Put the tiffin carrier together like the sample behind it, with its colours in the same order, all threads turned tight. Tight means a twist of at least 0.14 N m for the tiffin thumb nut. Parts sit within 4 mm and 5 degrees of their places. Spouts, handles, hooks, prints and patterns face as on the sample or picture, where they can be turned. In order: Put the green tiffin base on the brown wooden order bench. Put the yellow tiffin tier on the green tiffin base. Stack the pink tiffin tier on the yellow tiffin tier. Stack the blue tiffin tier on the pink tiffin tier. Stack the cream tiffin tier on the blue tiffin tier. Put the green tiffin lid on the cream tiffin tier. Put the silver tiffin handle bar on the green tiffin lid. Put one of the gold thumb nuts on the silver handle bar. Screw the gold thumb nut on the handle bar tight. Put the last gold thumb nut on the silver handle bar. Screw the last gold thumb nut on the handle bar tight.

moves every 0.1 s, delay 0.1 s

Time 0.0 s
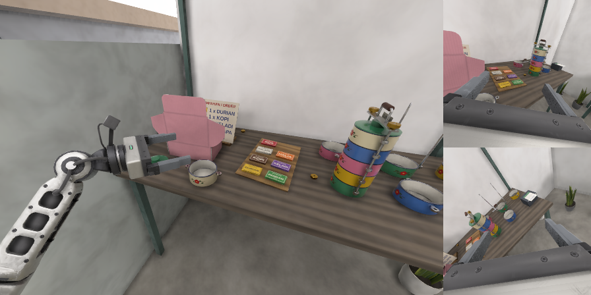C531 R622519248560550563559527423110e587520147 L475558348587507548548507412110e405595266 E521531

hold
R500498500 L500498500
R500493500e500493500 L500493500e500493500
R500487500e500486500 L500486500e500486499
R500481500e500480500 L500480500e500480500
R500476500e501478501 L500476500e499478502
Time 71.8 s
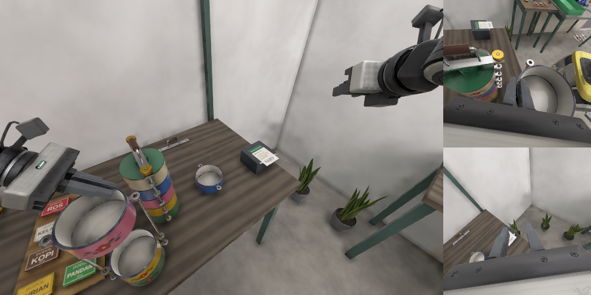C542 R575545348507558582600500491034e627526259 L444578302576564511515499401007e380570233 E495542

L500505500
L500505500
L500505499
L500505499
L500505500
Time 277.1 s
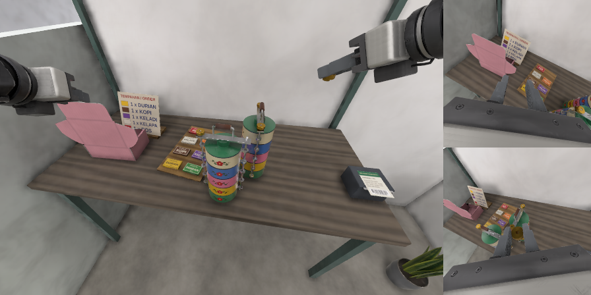C542 R550538340462558572589499547023e617493245 L418545342486557581599500517036e373527250 E500542

R474543497500484501500
R474542497500485501500
R474542497500485500500
R475540497500485500500
R478536497500487500500
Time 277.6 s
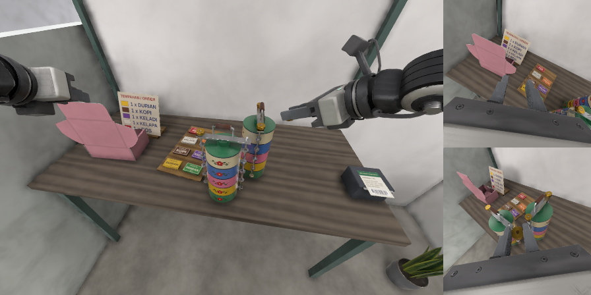C542 R536560338443558559572500570023e616498260 L418546342486558581599500517036e373527250 E500542

R482530497500489500500
R487522498500492500500
R490515498500495500500
R495508499
R499502500500499500500
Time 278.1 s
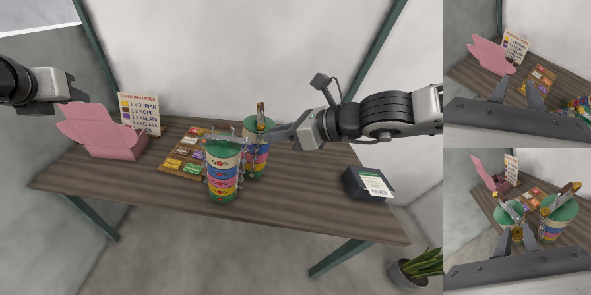C542 R530569337437558552564500577023e614504268 L418545342486558581599500517036e372527250 E500542

hold
hold
R491500508
R481499517
R475501523
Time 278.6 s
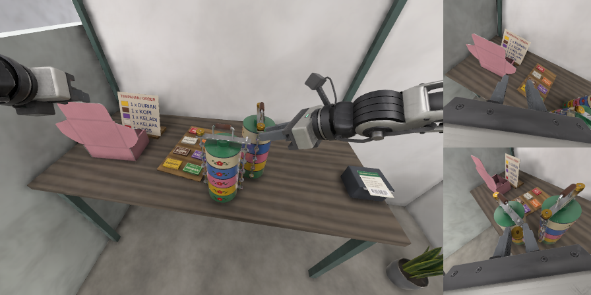C542 R526569341437558552564500577023e611504273 L418545342486557581599500517036e372527250 E500542

R474503523
R482508516
R492511508
R499508503
hold
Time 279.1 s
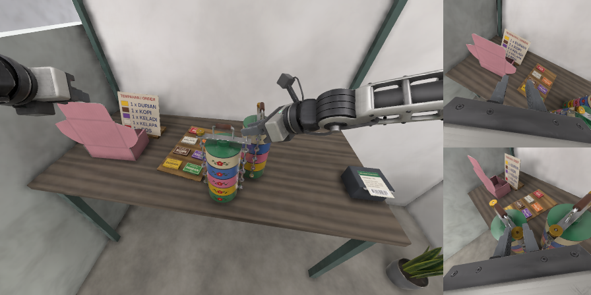C542 R518573348437558552564500577023e606510282 L418545342486557581599500517036e372527250 E500542

hold
hold
R500501499
R500503499
R499504500
R499504500
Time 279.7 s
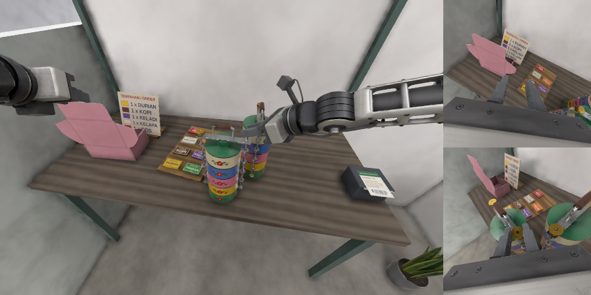C542 R518574348437558552564500577023e607512283 L418545342486557581599500517036e373527250 E500542

R500504500
R500504500
R500504500
R500504500e502504500
R500504500e500503501
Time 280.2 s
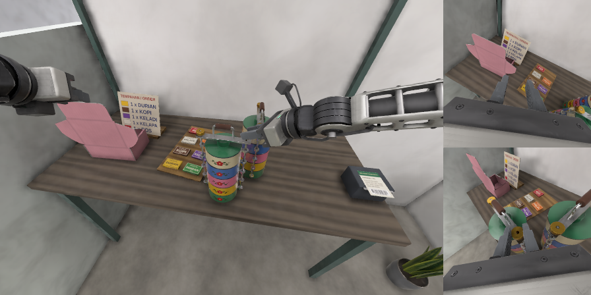C542 R518576348437558552564500577023e607514283 L418545342486558581599500517036e373527250 E500542

R500504500e498501502
R500504500e499500501
Re499501501
R500500500
R500500500500500500500
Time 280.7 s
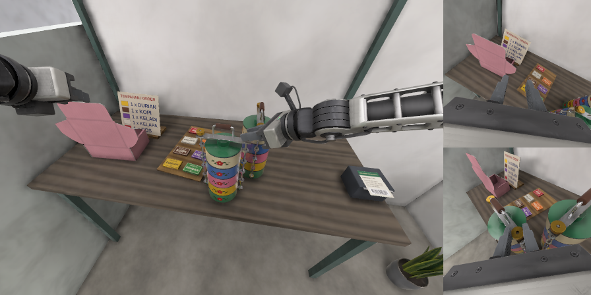C542 R518577348437558552564500577023e607514284 L418545342486557581599500517036e373527251 E500542

hold
hold
hold
hold
R500500500500500500513
hold
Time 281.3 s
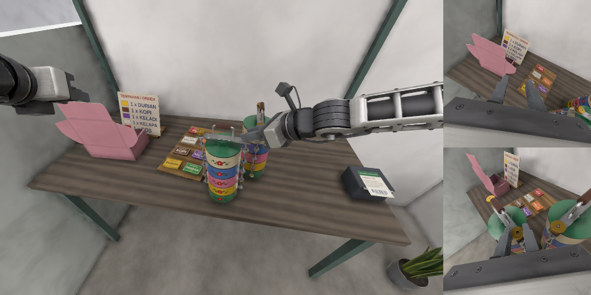C542 R518577348437558552564500577036e607514283 L418545342486557581599500517036e373527250 E500542

hold
hold
R500498500
R500488500
R500477499
R502471492498503497500
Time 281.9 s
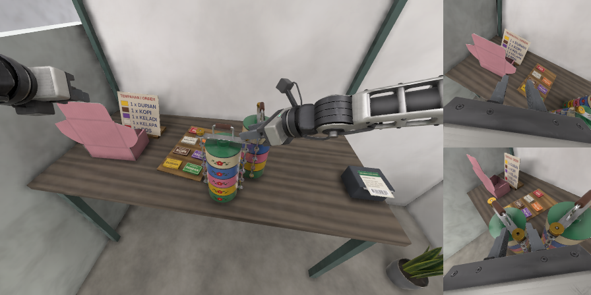C542 R519570348438558552564500577036e606508282 L418545342486557581599500517036e373527250 E500542

R505471484495507495500
R508478476493510493500
R509486472491512491500
R510489470490512491500e500483485
R510489469490512491500e500486486
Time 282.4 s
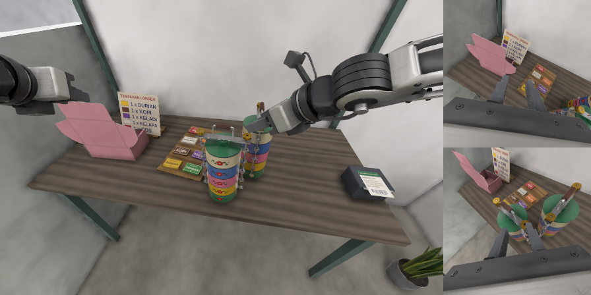C542 R523561335455572553577500564036e605493273 L418545342486557581599500517036e373527250 E500542

R510490470489512492500e501490489
R509490471489512493500e499490491
R509490474488512493500e495488492
R508492478488512493500e492487495
R507494483488512494500e492492500
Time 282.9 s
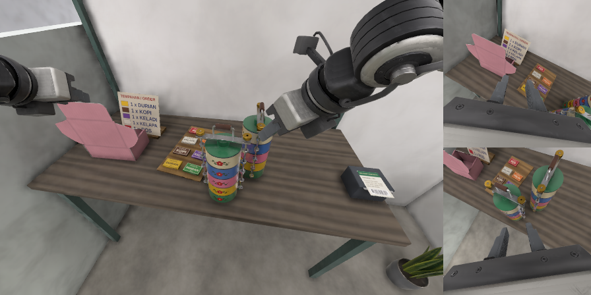C542 R528555320479588543590500543036e603487268 L418546342486558581599500517036e373527250 E500542

R507496488488512495500e493497506
R507498493487512495500e491498509
R506499498487512495500e490501512
R504501503488512496500e490505516
R503503508488512497500e489505518
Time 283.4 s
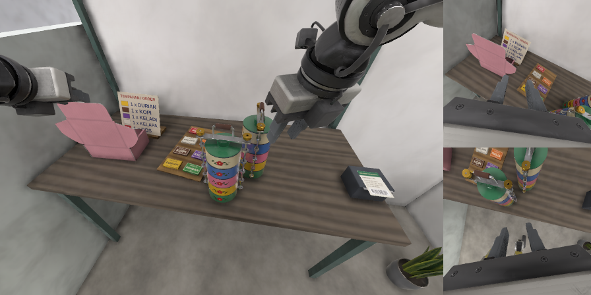C542 R531554317494596526597500524036e598487273 L418545342486558581599500517036e373527250 E500542

R503505514487512498500e487507520
R502506517487512498500e487511522
R501506519489510498500e491520525
R501506520491509499500e496531528
R501506516493507500500e499534524
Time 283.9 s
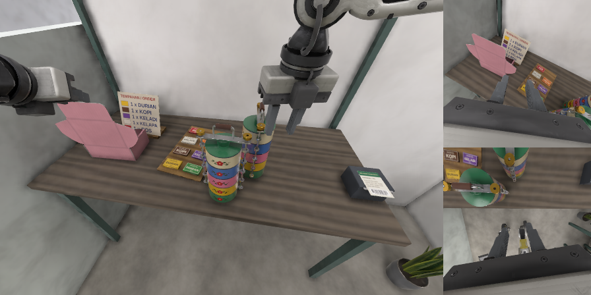C542 R532558327500600503600500502036e593496286 L418546342486557581599500517036e373527250 E500542

R501505511495505500500e500528517
R500502505e500516509
hold
R500500500
hold
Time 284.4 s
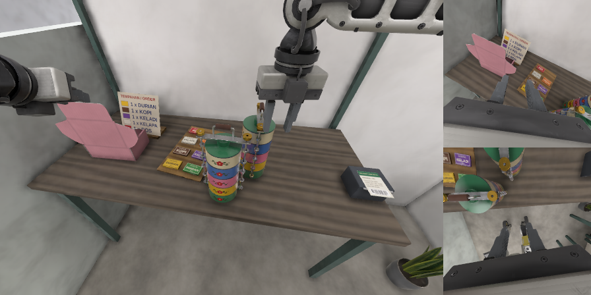C542 R532559329500600500600500499036e593504291 L418546342486557581599500517036e373527250 E500542

hold
hold
B504500504
B516500516
B530501530
R498501504 L498502503 B537501537
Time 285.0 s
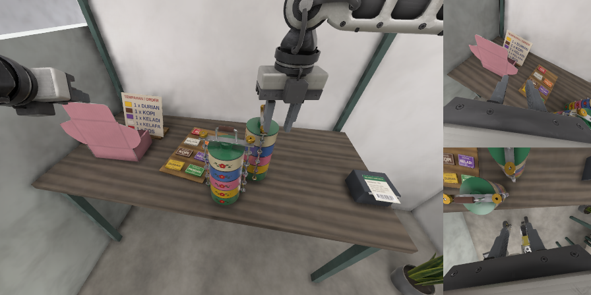C542 R532559329500600501600500499036e594504287 L418545342486557581599500517036e373527250 E500542

R498501503 B532501531
L500499499 B518500517
R502499496
L502498497
hold
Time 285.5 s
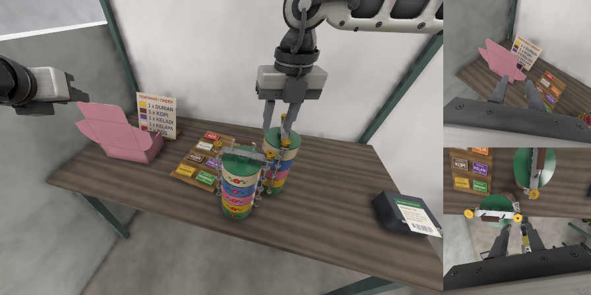C542 R532559329500600500600500499036e593504291 L418545342486557581599500517036e372527251 E500542

hold
hold
hold
R500511500
R500522500e500504502
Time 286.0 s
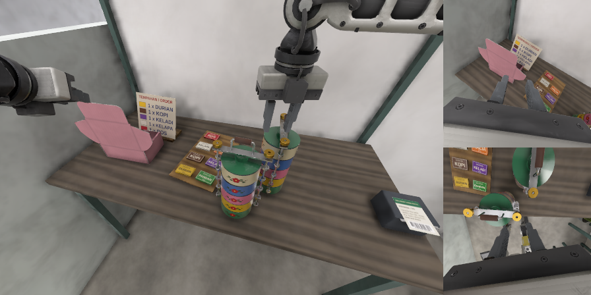C542 R532562329500600500600500499036e593505291 L418546342486557581599500517036e373527250 E500542

R500524500e500504502
R500519500
R500511500
hold
hold
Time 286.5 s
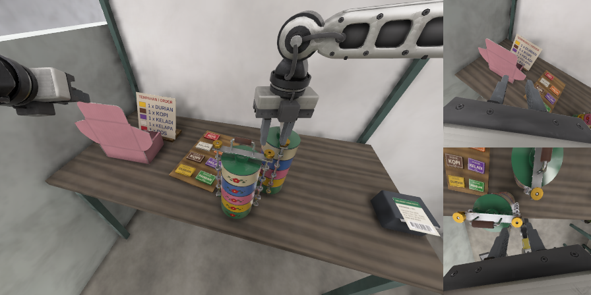C542 R532569329500600500600500499036e593506291 L418546342486557581599500517036e372527250 E500542

hold
R500507500500500500497
R500515500
R500519499
R500519499
R501516499
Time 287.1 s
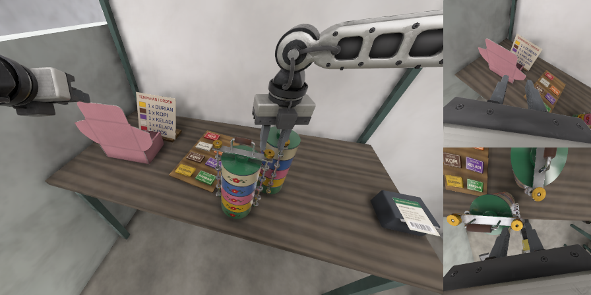C542 R532575329500600500600500499033e593509292 L418546342486558581599500517036e372527250 E500542

R501511500
R501506500
hold
hold
hold
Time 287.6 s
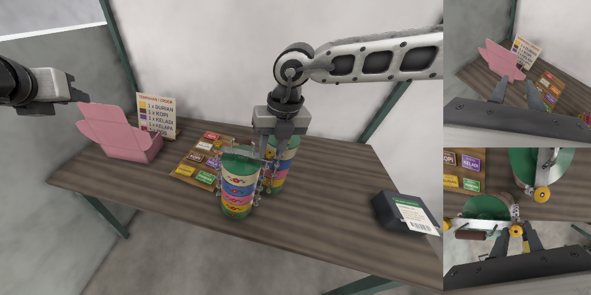C542 R532579329500600500600500499033e593510293 L418546342486557581599500517036e372527250 E500542

hold
L509503500500504500500
L518505500500509500500
L527508500500514500500
L533510500500517500500
L536511500500518500500
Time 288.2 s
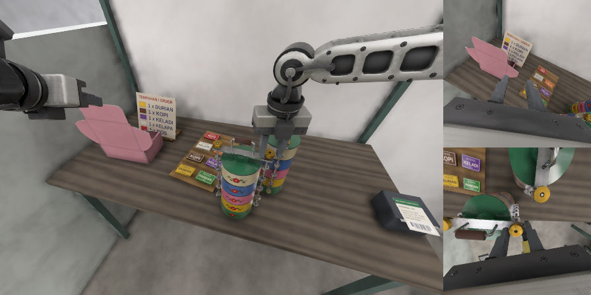C542 R533579329500600500600500499033e593510293 L430550342504557582600500495036e373527251 E500542

L537511499500519500500
L536511499500519500500
L536511499500519499500
L536511499500519499500
L536511498500518500500e504497513
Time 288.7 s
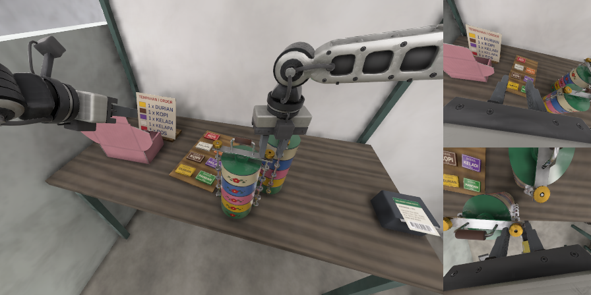C542 R533579329500600500600500499033e593510293 L448555342530557576593500464036e374528256 E500542

L536510498500518500500e505496515
L536510498500519500500e506497516
L535511497500519500500e507498517
L535511497500519500500e510498520
L535511497500518500500e510499521
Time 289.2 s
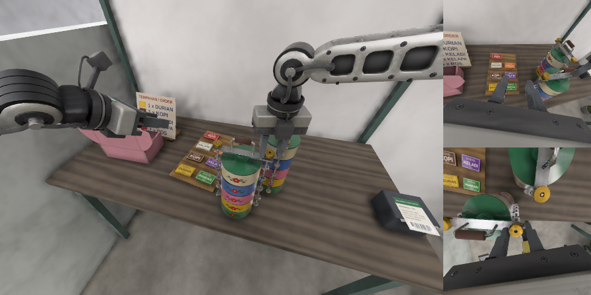C542 R532579329500600500600500499033e593510293 L468561340554558561575500434036e378526266 E500542

L535511497500518500500e513499523
L535510497500519499500e515498524
L535511497500519499500
L535512496500519500500
L534514497500517500500
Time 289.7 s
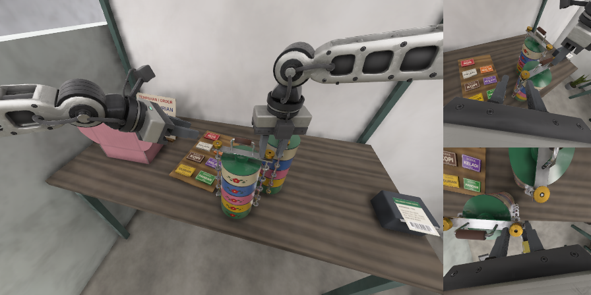C542 R533579329500600500600500499033e593510293 L489568338573558537545500411036e386526279 E500542

L531519502501512500500
L527525506501506500500
L520523506
L513516505
L506507503
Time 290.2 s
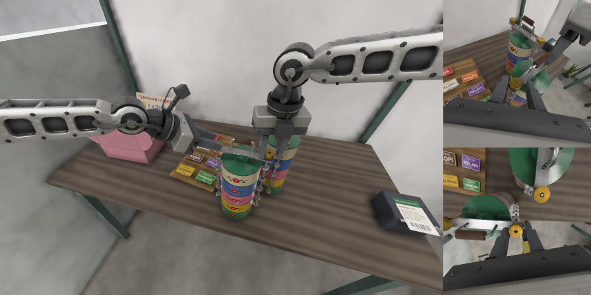C542 R532579329500600500600500499033e593510293 L500578341576557531538500407036e396532289 E500542

hold
L499500500
hold
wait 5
R500500500500478500500
R500500500500456500500
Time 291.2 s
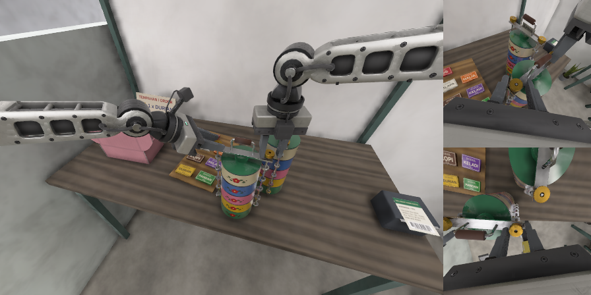C542 R532579329500600500600500503033e593510293 L500578341576557531538500407036e396532290 E500542

R500500500500448500500e499499500
R500500500500447500500 Le500496500
R500500500500447500500
R500500500500447500500
R500500500500448500500 L500500500
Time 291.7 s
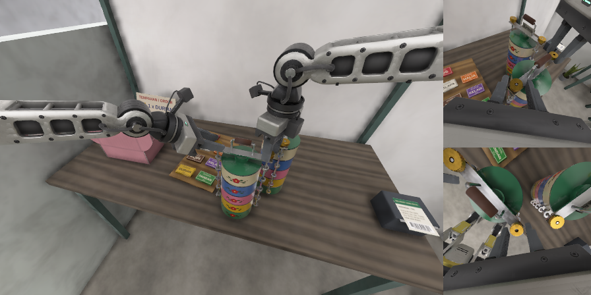C542 R532579329500600500546500589033e594511293 L500578341576557531538500407036e396531290 E500542

R500500500500448500500
R500500500500447500500
R500500500500447500500
R500500500500447500500
R500500500500447500500
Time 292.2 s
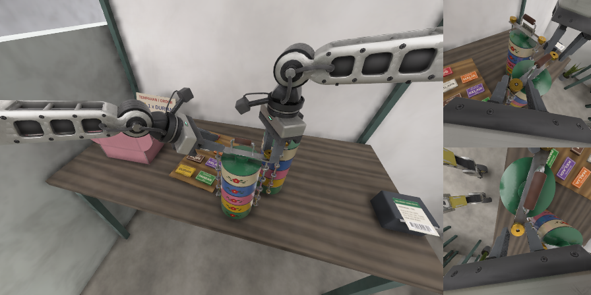C542 R533579329500600500460500592033e594511293 L500578341576557531538500407036e396531290 E500542

R500500500500448500500
R500500500500448500500
R500500500500447500500
R500500500501447500500
R500500500501447500500
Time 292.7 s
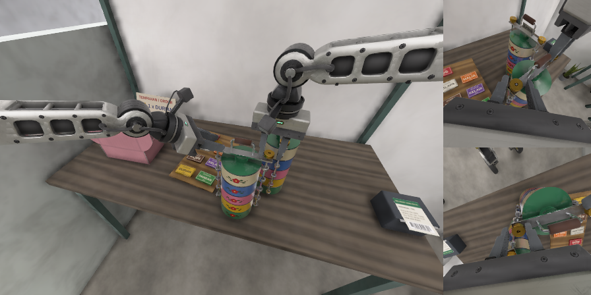C542 R533579329500600500402500518033e594511293 L500578341576557531538500407036e396531290 E500542

R500500500500447500500
R500500500500447500500
R500500500500451500500
R500500500500469499500
hold
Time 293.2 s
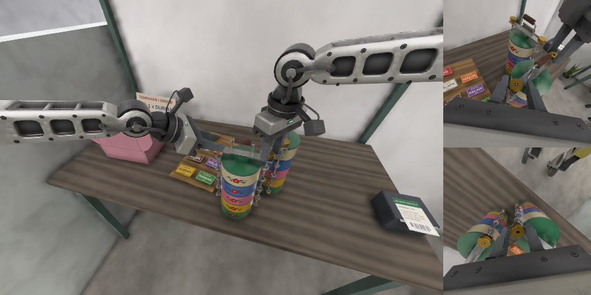C542 R532579329500600500428500430033e594511293 L500578341576557531538500407036e396531290 E500542

hold
hold
hold
R500500500500500501484 L500500500500500500486
hold
R500500500500500500500
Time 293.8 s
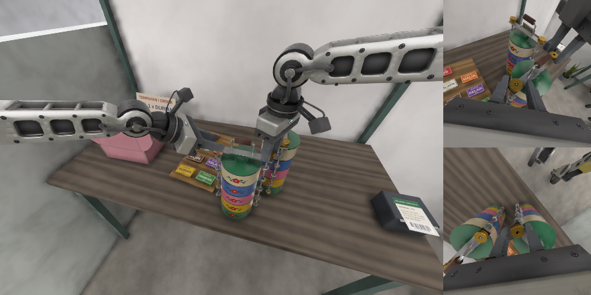C542 R532579329499600500429500429023e594511293 L500578341576557531538500407024e396531290 E500542

R500500500
hold
R500500500500500500492
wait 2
R501500500 L502500499 B500500501
R502500499500501500500 L503500499500501500500 B500500503
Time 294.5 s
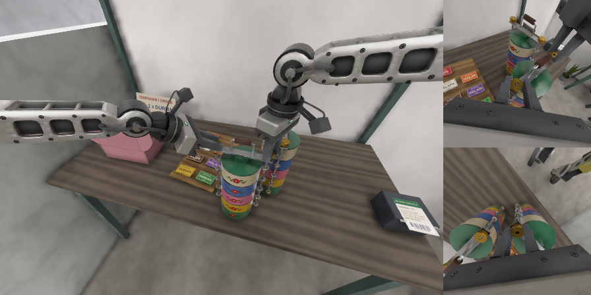C542 R533579329500600500429500429023e594510293 L500578341576557531538500408024e396531290 E500542

R503500499 L504500499 B500500507
R504500499500501500500 L505500500500501500500 B500500511
R504500499500501500500 L505500500500502500500 B500500515
R505501498500502500500 L507500500500502500500 B500500517
R507502497500503501500 L509500500500503500500 B500500519
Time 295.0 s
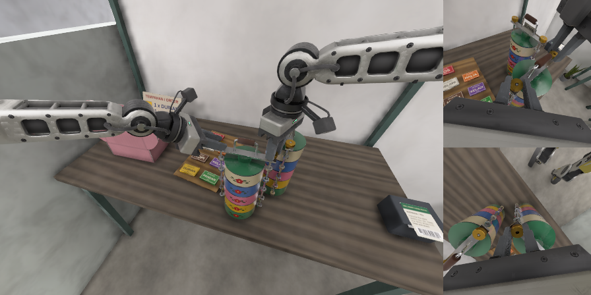C542 R535579328501600500427501431023e595510292 L503579341577557529536500407024e398531292 E500542

R510503496500503501500 L511499499500503500500 B500500521
R511504496499503501500 L513499499500504500500 B500500522
R511504496499503501500 L513499500500504500500 B500500522
R512504495499504502500 L515499500500504500500 B500500521
R513505494500504502500 L515499499500504500500 B500500519
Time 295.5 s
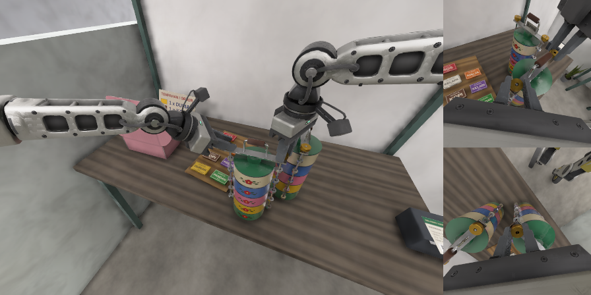C542 R543578326501600501423501437023e601510287 L511579340578557524529500404025e404533297 E500542

R512505494500504501500 L515499499500504500500 B500500517
R511505494499504501500 L514499499500504500500 B500500515
R510504495499503501500 L512499499500503500500 B500500511
R509504495499503501500 L511499499500503500500 B500500508
R507504496 L509499499
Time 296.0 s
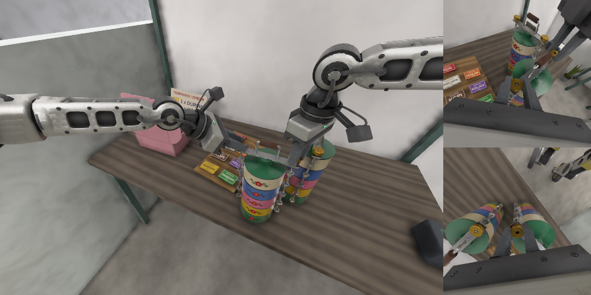C542 R548579323500600501419500441023e607510282 L518578339579558519523500403024e410534299 E500542

R506503497500502500500 L507499499500502499500
R504502497 L506500499
R503501498 L504500499500501500500
R502500499500500499500 L502500499
hold
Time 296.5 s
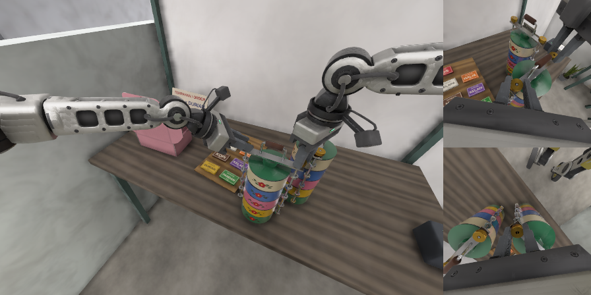C542 R551579322499600500418499443023e609511280 L521578339580557518522500402024e412535300 E500542

hold
R500500500500500500510 L500500500
R500500500500500500509
hold
hold
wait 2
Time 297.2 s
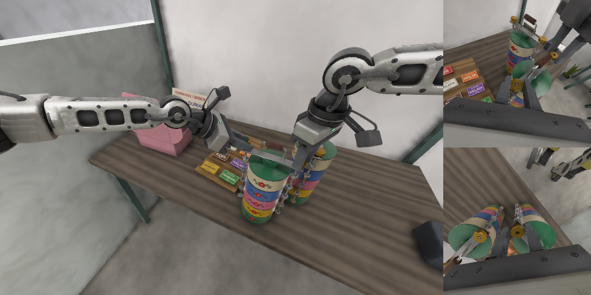C542 R551579322499600500418499443032e609511280 L520578339580558517521500402024e412535300 E500542

R499500501500500499500e496495502
Re495494502
R500500501
hold
hold
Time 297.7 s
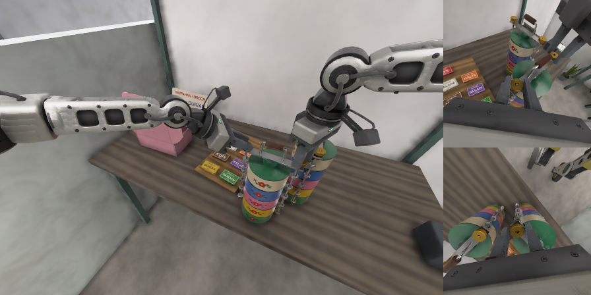C542 R550579322500600500418500443032e608509281 L520578339580558517521500402024e412535300 E500542

R500500500500500500485
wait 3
R500501500500500500493
hold
hold
R500501500500514500500e497491499
R500501500500535500500
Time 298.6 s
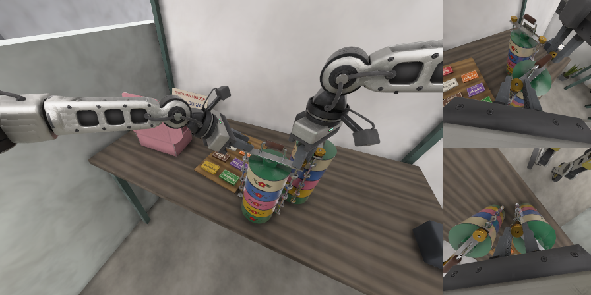C542 R550579322500600500417500444024e607508281 L520578339580558517521500402024e412535300 E500542

R500501500500549500500
R500501500500553500500
R500501500500554500500
R500501500500554501500
R501501500500553501500
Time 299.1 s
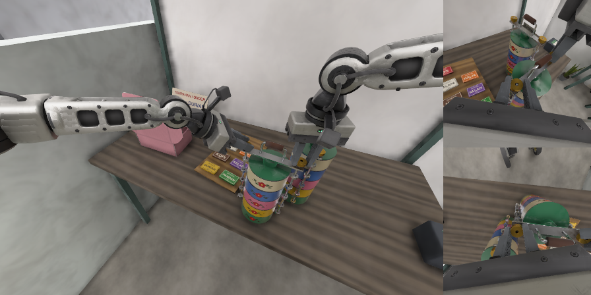C542 R550579322500600500405500532024e604502280 L520578339580558517521500402024e412535300 E500542

R501501500500553500500e497494499
R500501500500554500500e499498500
R500501500500554500500
R501501500500554500500e496494499
R501501500500553500500
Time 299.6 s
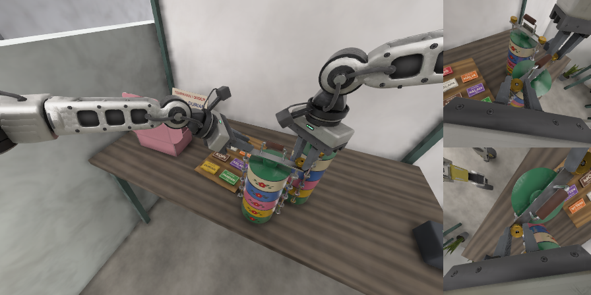C542 R550579322500600500485500599024e603499280 L521578339580557517521500402024e412535300 E500542

R501501500500553500500
R501501500500554500500e494490499
R501501500500554500500e497495499
R501501500500553500500e502503500
R501501500500544500500e503505500
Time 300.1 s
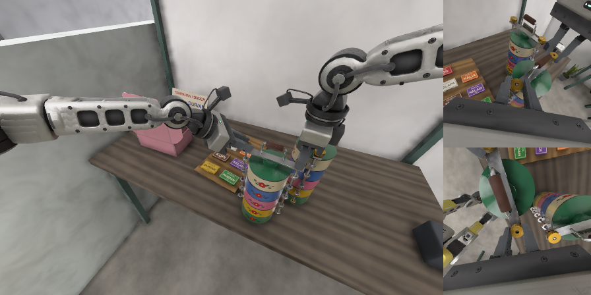C542 R550579322500600500575500566024e601496279 L521578339580557517521500402024e412535300 E500542

R501501500500530500500
R500501499500521500500
R500501499500518499500
R501501500500518500500e501501501
R501501500500518500500e505507501
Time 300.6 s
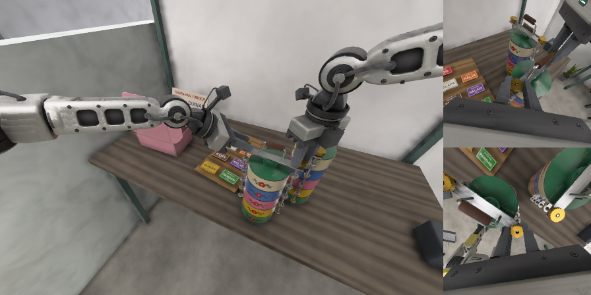C542 R550579322500600500595500531024e601495279 L521578339580557517521500402024e412535300 E500542

R501501500500517500500
R500501499500517500500e501501500
R500501500500518499500
R501501500500518500500
R501501500500517500500
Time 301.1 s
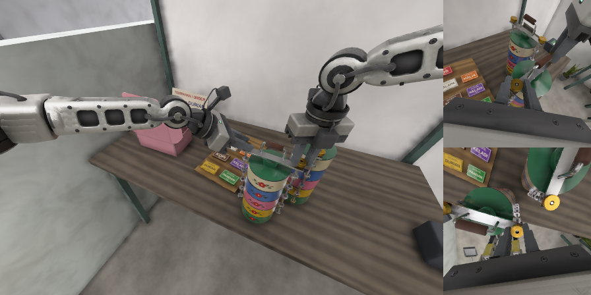C542 R550580322500600500600500495024e601496279 L521578339580557517521500402024e412535300 E500542

R501501499500517500500e500501500
R500501499500527500500e503505501
R500501500500541500500
R500501500500550500500e501502501
R500501500500553500500e501502501
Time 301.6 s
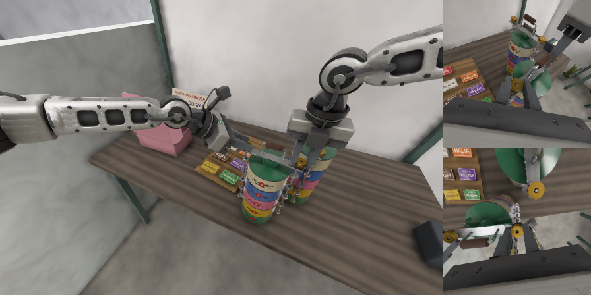C542 R550580322500600500579500438024e601496279 L520578339580557517521500402024e412535300 E500542

R501501500500554500500e501501500
R500501500500554500500e500501500
R500501500500554500500
R500501500500553500500
R500501500500540500500e494493500
